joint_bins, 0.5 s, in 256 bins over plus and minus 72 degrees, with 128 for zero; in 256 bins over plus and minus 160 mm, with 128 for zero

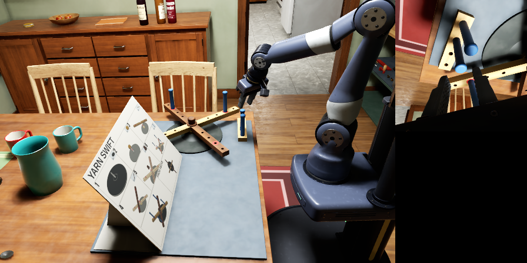R joints 32 0 112 -12 49 31, 315 -212 160, 21 -31 -93, 84 54 1, 35. Torso joints 346. Base. Camera 470 852 721, 3 -84 -54, -100 0 -6

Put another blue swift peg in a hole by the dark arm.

129 133 130 127 120 129 82 128 128 128 128
